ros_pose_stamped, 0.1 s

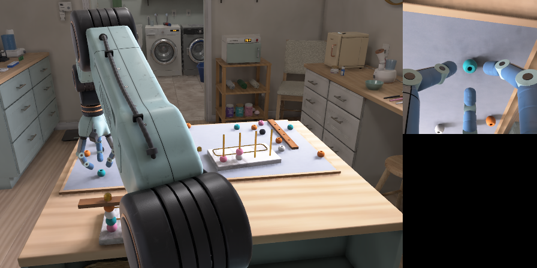R 620 -188 57, 1 0 -100, 85 53 1, 40, tips 0 -28 147, 25 14 147, -24 14 147. Base. Camera -260 193 516, 69 -61 -38, -67 -74 -1
pose: {position: {x: 0.6196, y: -0.1877, z: 0.0574}, orientation: {x: 0.485, y: 0.874, z: 0.002, w: 0.003}}
gripper: {position: 0.0403}
thumb: {thumb_x: 0.0000, thumb_y: -0.0279, thumb_z: 0.1466}
index: {index_x: 0.0245, index_y: 0.0143, index_z: 0.1466}
middle: {middle_x: -0.0242, middle_y: 0.0141, middle_z: 0.1467}
base: {forward: 0.0000, left: 0.0000, turn_left: 0.000}

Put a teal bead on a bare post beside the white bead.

pose: {position: {x: 0.6207, y: -0.1885, z: 0.0394}, orientation: {x: 0.485, y: 0.874, z: 0.002, w: 0.002}}
thumb: {thumb_x: 0.0000, thumb_y: -0.0280, thumb_z: 0.1465}
index: {index_x: 0.0243, index_y: 0.0141, index_z: 0.1465}
middle: {middle_x: -0.0248, middle_y: 0.0143, middle_z: 0.1469}
base: {forward: 0.0001, left: 0.0001, turn_left: 0.000}
